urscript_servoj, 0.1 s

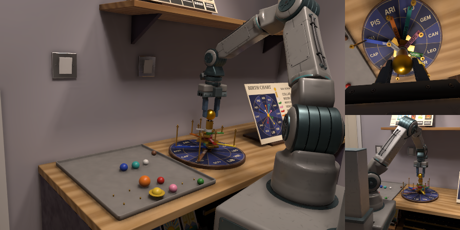R joints 59 35 41 97 -27 58 -167, 514 -255 175, 0 -1 -100, -36 -93 1, 42. Torso joints 507. Base. Camera -127 722 423, 64 -74 -22, -75 -66 6
servoj([1.0252, 0.6042, 0.7213, 1.6990, -0.4657, 1.0168, -2.9096])
rq_move(158)
set_torso([0.507])
set_base([0.000, 0.000, 0.0000])

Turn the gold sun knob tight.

servoj([0.9538, 0.5756, 0.6171, 1.6965, -0.3917, 0.9987, -2.5380])
rq_move(171)
